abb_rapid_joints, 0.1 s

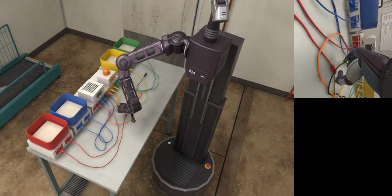R joints 67 46 -133 93 53 -81 125, 303 -359 39, -53 -19 -83, 45 -89 -8, 16, tips 14 19 90, 14 59 92, 5 37 62, -8 34 56, -18 33 50. Torso joints 838. Base. Camera 1134 376 1262, -59 -40 -70, -59 80 4
MoveAbsJ [67.4,45.6,-132.9,93.5,52.9,-80.8,124.6], vmax, fine, tool0;
g_MoveTo 16.0;
Set_thumb [14.2,19.4,90.5];
Set_index [14.0,59.1,91.6];
Set_middle [5.2,36.8,62.4];
Set_ring [-8.1,34.2,55.5];
Set_little [-17.8,32.8,50.2];
Set_torso [838.4];
Set_base [0.0,0.0,0.0];

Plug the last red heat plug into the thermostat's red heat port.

MoveAbsJ [67.1,41.2,-137.3,91.0,55.9,-80.8,130.9], vmax, fine, tool0;
g_MoveTo 16.1;
Set_thumb [13.4,19.3,90.4];
Set_index [13.9,59.2,91.5];
Set_middle [5.1,36.9,62.3];
Set_ring [-8.3,34.4,55.0];
Set_little [-17.4,32.2,50.9];
Set_torso [839.3];
Set_base [0.1,-0.2,0.0];
